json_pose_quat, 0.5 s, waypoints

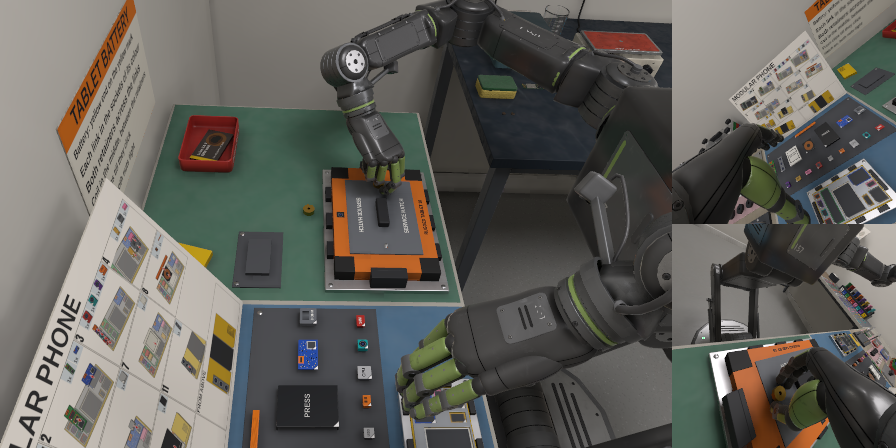R 424 -212 42, 0 1 -100, -63 78 1, 25, tips 15 27 124, 23 67 126, 6 67 125, -10 41 66, -21 39 59. L 410 296 248, 0 0 -100, -100 0 0, 96, tips 15 12 123, 21 -106 124, 4 -106 125, -13 -107 122, -28 -104 102. Base. Camera 575 534 710, -7 -68 -73, -100 3 7
{"right": {"position": [0.424, -0.212, 0.042], "rotation": [0.000, 0.335, -0.942, -0.003], "gripper": 0.025, "thumb": [0.015, 0.027, 0.124], "index": [0.023, 0.067, 0.126], "middle": [0.006, 0.067, 0.125], "ring": [-0.010, 0.041, 0.066], "little": [-0.021, 0.039, 0.059]}, "left": {"position": [0.410, 0.296, 0.248], "rotation": [0.001, 0.707, -0.707, 0.000], "gripper": 0.096, "thumb": [0.015, 0.012, 0.123], "index": [0.021, -0.106, 0.124], "middle": [0.004, -0.106, 0.125], "ring": [-0.013, -0.107, 0.122], "little": [-0.028, -0.104, 0.102]}, "base": [0.000, 0.000, 0.000]}

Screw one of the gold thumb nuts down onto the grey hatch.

{"right": {"position": [0.423, -0.212, 0.042], "rotation": [-0.001, 0.772, -0.635, -0.002], "thumb": [0.015, 0.026, 0.124], "ring": [-0.010, 0.041, 0.065]}, "left": {"position": [0.409, 0.296, 0.248], "rotation": [0.001, 0.707, -0.707, 0.001]}}
